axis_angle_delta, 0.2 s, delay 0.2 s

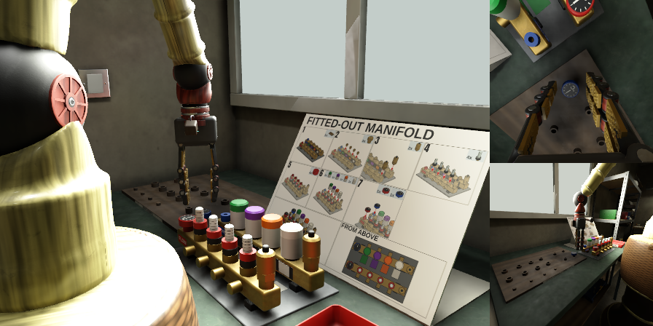R 317 432 940, 0 -2 -100, -95 32 0, 51. Base. Camera 104 -443 1215, 34 91 -22, 93 -36 -3

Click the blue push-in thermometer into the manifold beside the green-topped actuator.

position: 1.1 2.3 -2.1; rotation: 0.81 -0.31 0.51 1.0
base: 0.0 0.0 0.0
